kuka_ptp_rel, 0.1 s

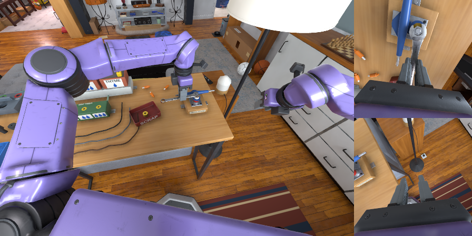R joints 146 65 48 126 65 81 34, 497 -252 145, 50 1 -86, 1 -100 0, 28. L joints 115 19 69 79 85 101 -44, 544 59 100, -2 0 -100, -92 -39 2, 15. Torso joints 735. Base. Head 10 54. Camera 119 11 517, 58 10 -81, 17 -99 0

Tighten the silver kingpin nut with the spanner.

L: PTP_REL {A1 -0.01, A2 -0.06, A3 -0.06, A4 -0.23, A5 0.03, A6 0.08, A7 -1.15}
L: GRIP(0.0)
